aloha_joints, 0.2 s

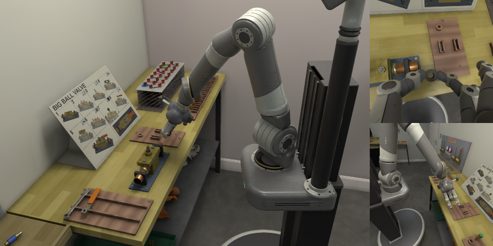R joints -31 11 -68 137 43 16 35, 457 -265 97, 39 -27 -88, -46 -89 7, 21, tips 0 -24 175, 30 103 172, 0 21 177, -30 103 173. Torso joints 666. Base. Camera 306 1044 932, 5 -85 -52, -100 -3 -4
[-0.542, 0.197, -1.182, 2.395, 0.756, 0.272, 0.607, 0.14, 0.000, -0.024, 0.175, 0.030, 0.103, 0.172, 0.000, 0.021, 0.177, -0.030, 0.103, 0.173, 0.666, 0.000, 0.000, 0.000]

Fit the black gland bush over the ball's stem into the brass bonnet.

[-0.745, 0.201, -1.346, 2.398, 0.655, 0.293, 0.737, 0.04, 0.000, -0.011, 0.171, 0.030, 0.097, 0.175, 0.000, 0.002, 0.170, -0.030, 0.097, 0.175, 0.666, 0.000, 0.000, 0.000]
